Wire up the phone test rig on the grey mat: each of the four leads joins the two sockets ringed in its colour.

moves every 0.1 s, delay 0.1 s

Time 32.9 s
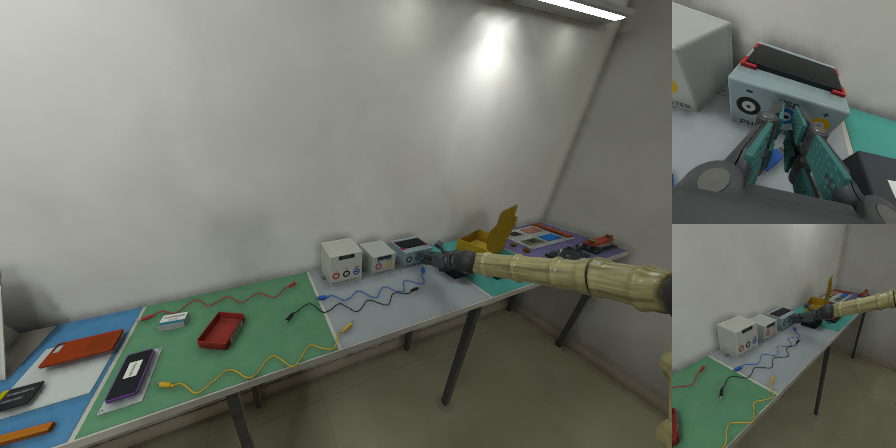C525 R600643470469544584594500534001e652568317

hold
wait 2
R498499503
R497499506501500500500
R496500507502500500500
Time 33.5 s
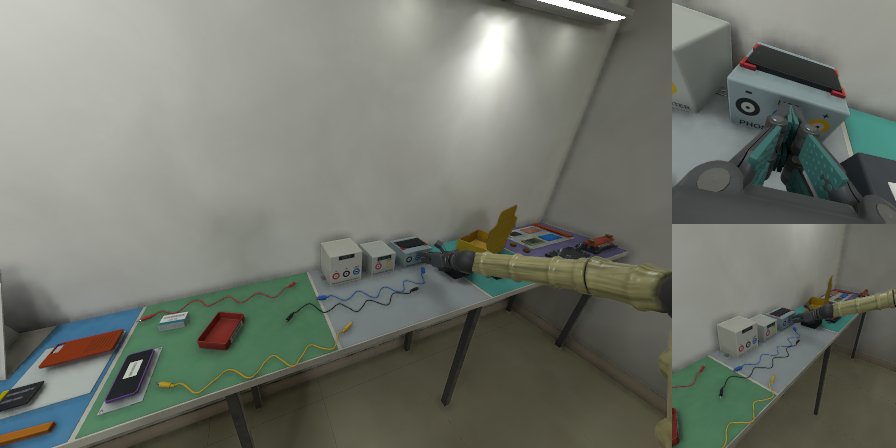C525 R600643471469544584594500534000e652568317

R497501507502500501500
R497500507502500501500
R497499507502500501500
hold
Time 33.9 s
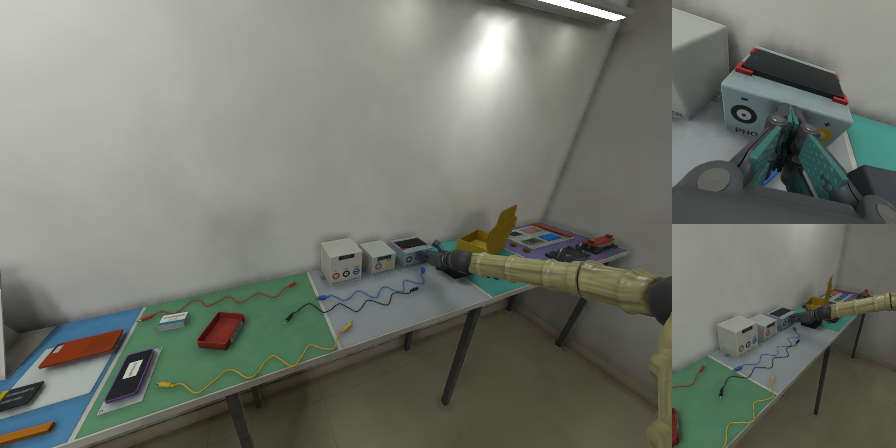C525 R599643474469542585594500534000e651572319

R498499502501500500500
hold
R498500501
hold
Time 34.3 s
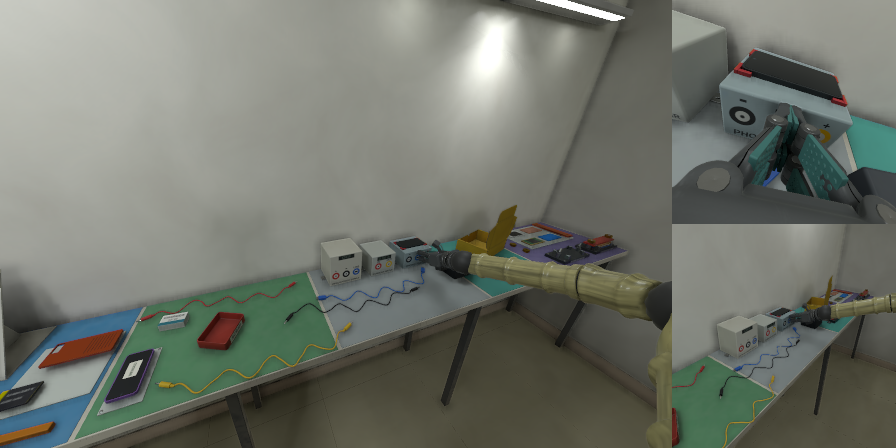C525 R599643474469540586594500534000e652575319

hold
R497500503500500500500
R497501505501500500500
hold
R497501505
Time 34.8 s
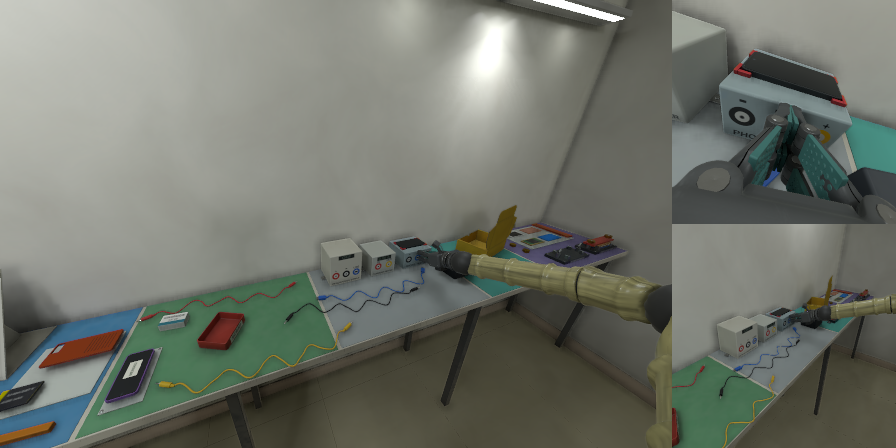C525 R599643475469539586594500534000e652577319

hold
hold
R496501507500500500500
R495502509
R495502509500500500500
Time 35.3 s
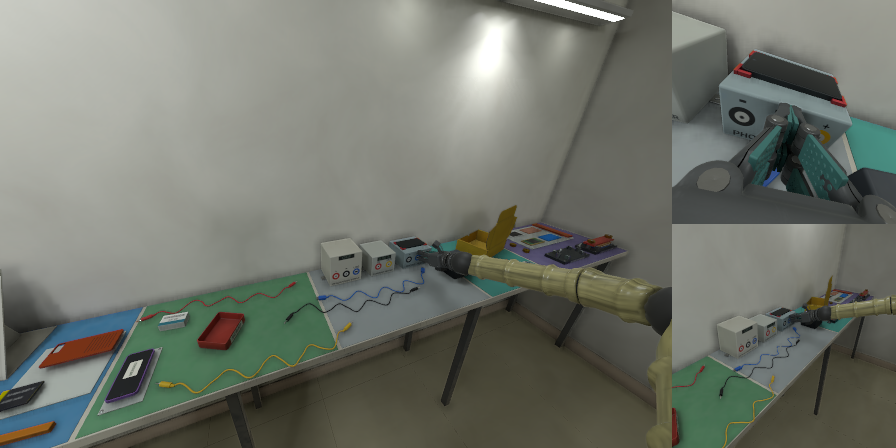C525 R599643475468539587594499534000e652579319

hold
hold
R494502511
R494502513500500501500
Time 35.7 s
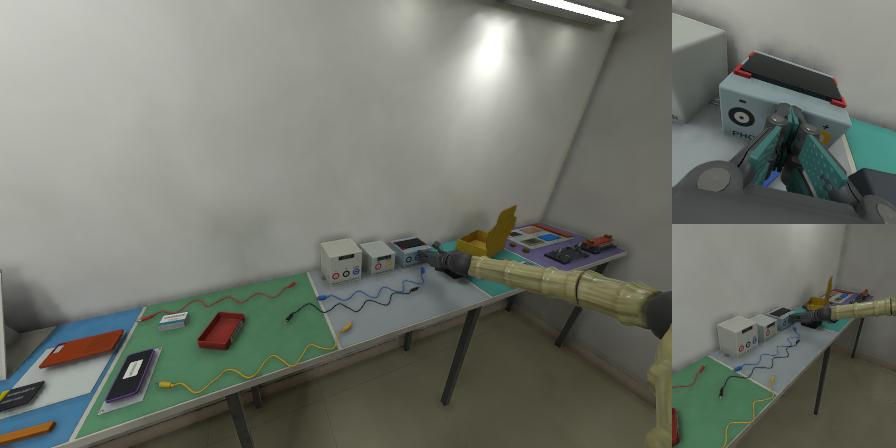C525 R599643475468538587594499535000e653580318

hold
R494503512
hold
hold
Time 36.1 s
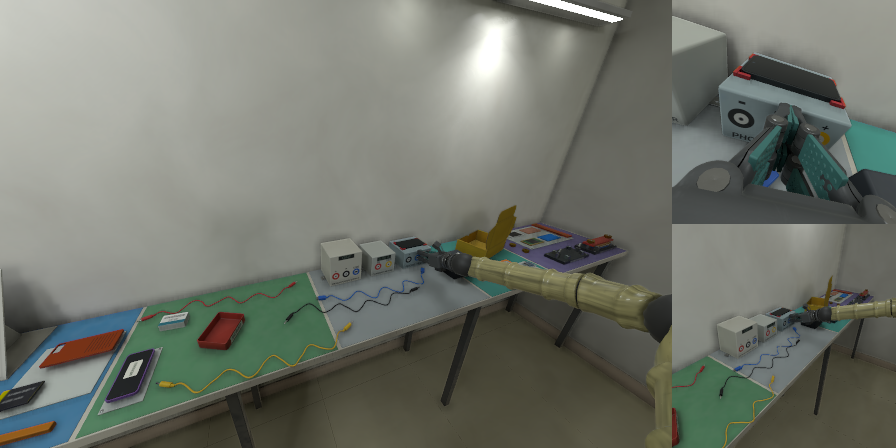C525 R599643476467536587594500535000e653582318

R495502505496501498500
R498501497494500498500
R500500491494500498500
R502499489495500498500
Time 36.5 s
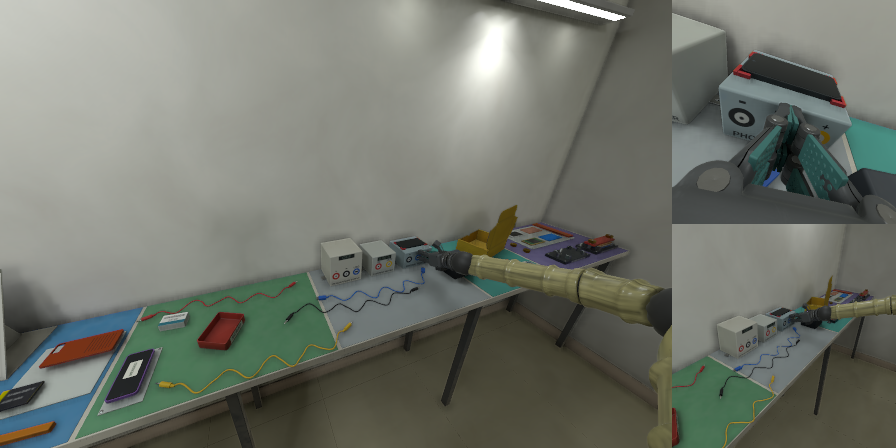C525 R599643474468540586594500535000e652576318

R504497489497500498500
R504498493498500499500
hold
R499500500
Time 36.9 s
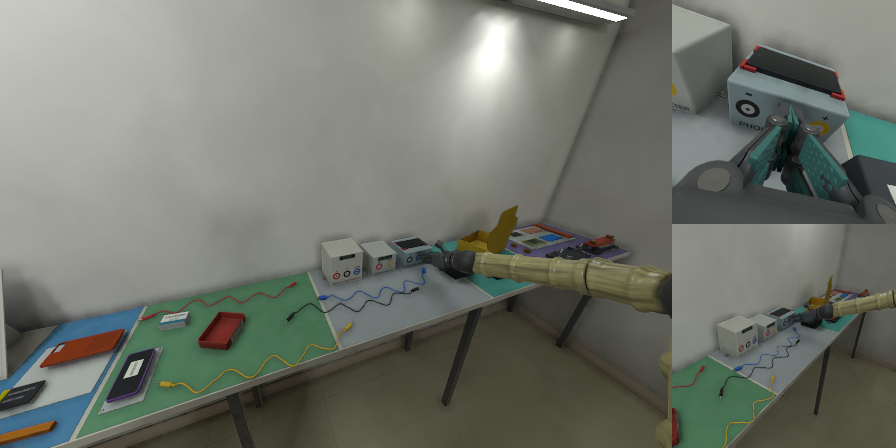C525 R601643470469544584594500534000e652568317

R497499500
R496498500500500499510
R497499499500501500507e504510497
R500500496500503500514e509518492
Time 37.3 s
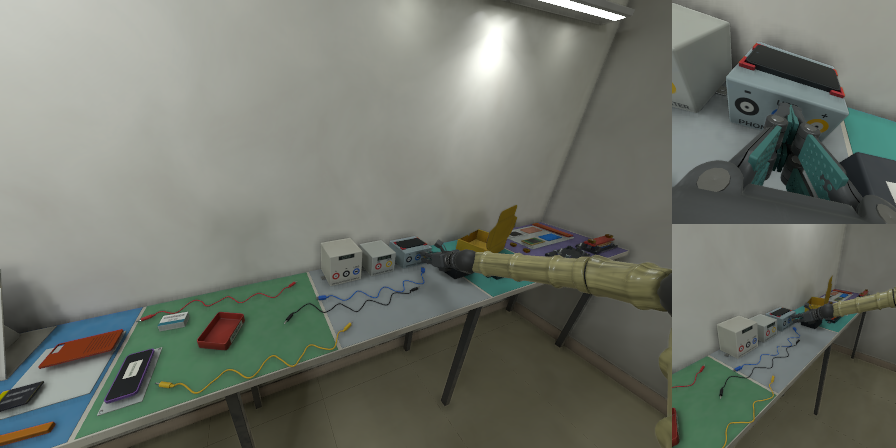C525 R600643470469545584594500534000e651567318

R504502492499507500500e512523488
R505500489499511500521e513523485
R502501490495514499500e506512493
R500502492490516498507e497497504
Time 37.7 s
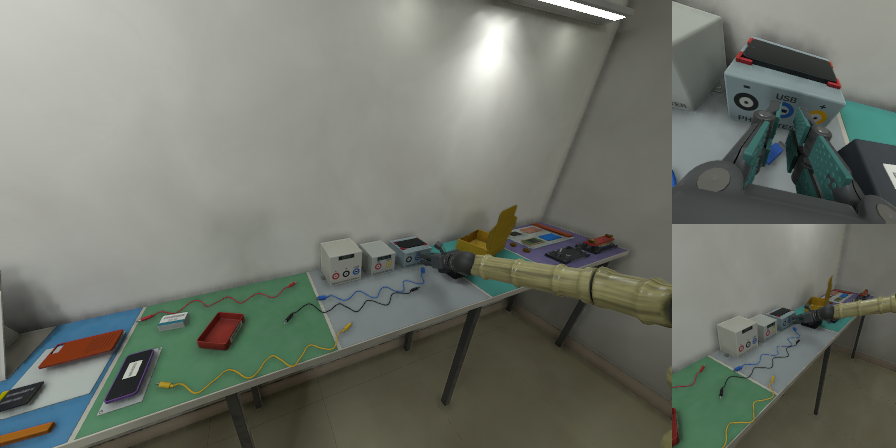C525 R601644467478546586597500525024e655576313

R495504495490518498500
R493507497494520498500
R494507498500521498500
R495505499506520498500
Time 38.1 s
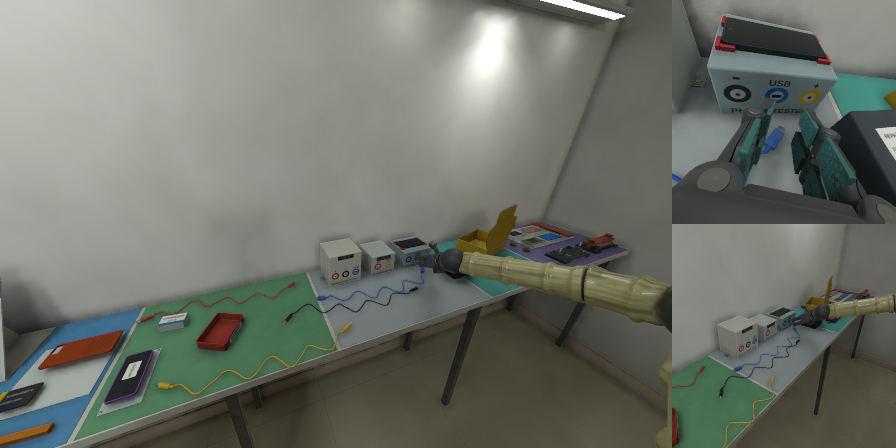C525 R600646465501557582600500499031e652576316

R498504499509517499500
R500504500508514499500
R500503500506510499500
R497501500504506499500
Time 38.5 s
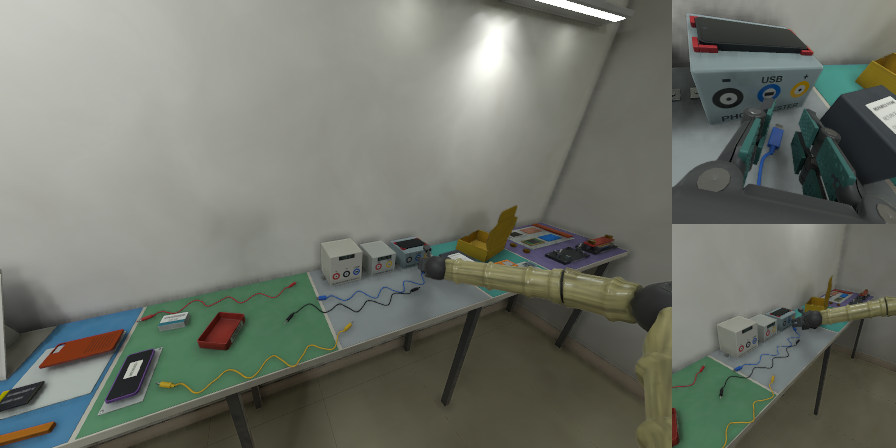C525 R600648465523548584596499474031e649579322

R497499499503503500500
hold
hold
R500500500
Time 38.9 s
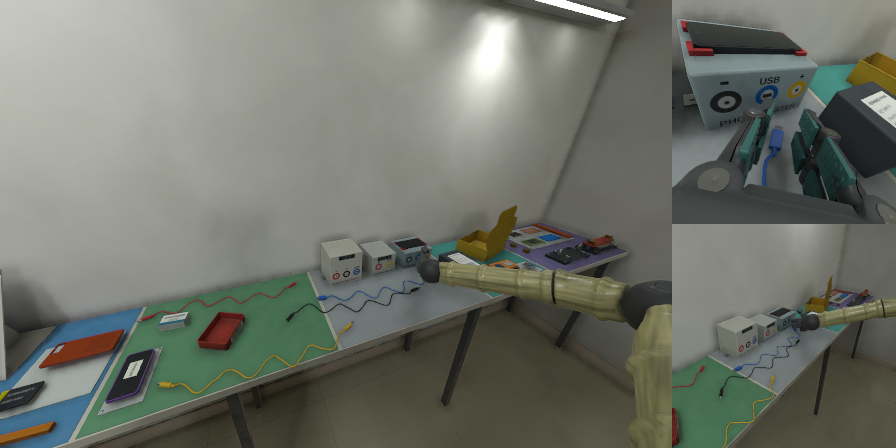C525 R600648465528545585595500468031e648580324

hold
hold
R499501500
R499503501500500499496
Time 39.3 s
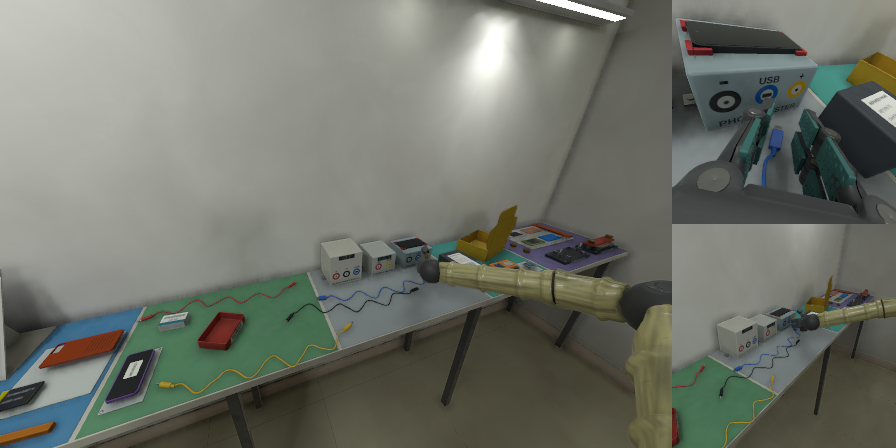C525 R600648465528545585595500468031e648580324

R499506501
R499508501500499500495
R499509500
R499509500
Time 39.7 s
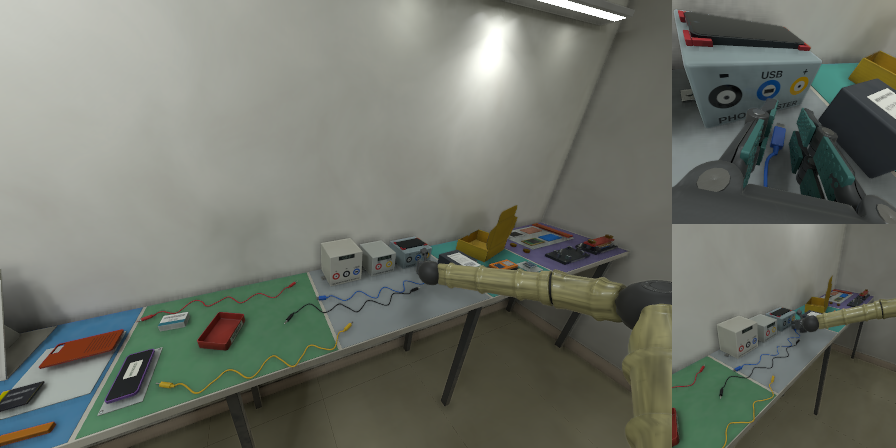C525 R600651465528545585595500469026e647581325

R499507500
R499504500
R499502499
hold
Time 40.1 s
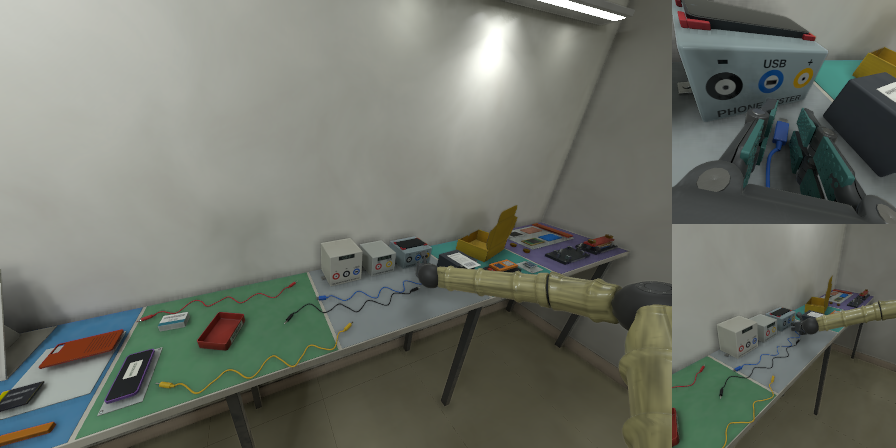C525 R599654465528545585595500469026e647582326

hold
R499500499500500500473
hold
hold
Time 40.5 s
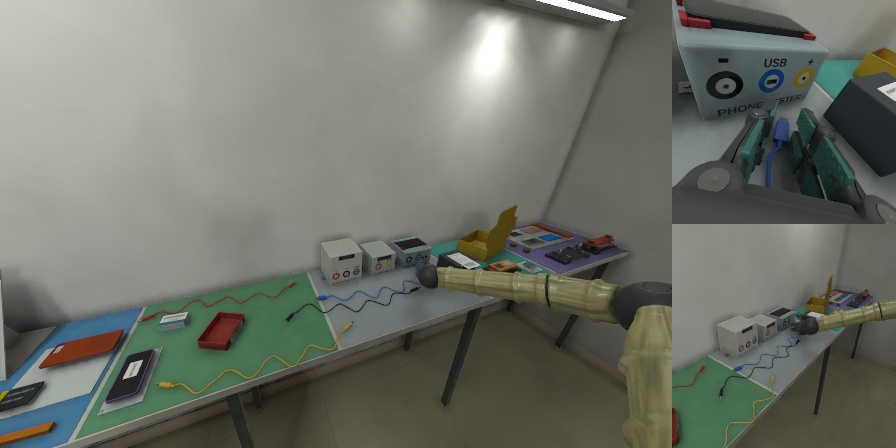C525 R599654465528544585595500469021e647582326

R500500500
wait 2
R500495500
R500489500499500500500
R500478498498497500500
